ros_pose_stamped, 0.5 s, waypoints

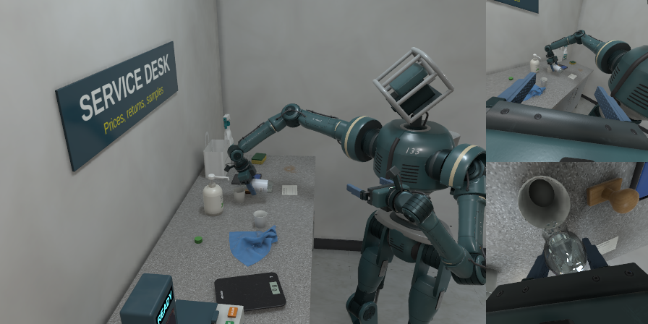R 299 -610 69, -39 11 -91, -69 -69 22, 56. L 378 84 372, -23 -97 -10, -97 23 -4, 110. Camera 1342 832 958, -52 -76 -39, -82 58 -4
right_pose: {position: {x: 0.2993, y: -0.6100, z: 0.0688}, orientation: {x: 0.896, y: -0.393, z: -0.206, w: 0.031}}
right_gripper: {position: 0.0560}
left_pose: {position: {x: 0.3785, y: 0.0844, z: 0.3723}, orientation: {x: 0.451, y: -0.591, z: 0.426, w: 0.516}}
left_gripper: {position: 0.1100}

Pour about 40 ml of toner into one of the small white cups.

right_pose: {position: {x: 0.2992, y: -0.6097, z: 0.0717}, orientation: {x: 0.886, y: -0.382, z: -0.262, w: 0.013}}
right_gripper: {position: 0.0475}
left_pose: {position: {x: 0.3785, y: 0.0850, z: 0.3721}, orientation: {x: 0.451, y: -0.591, z: 0.426, w: 0.516}}
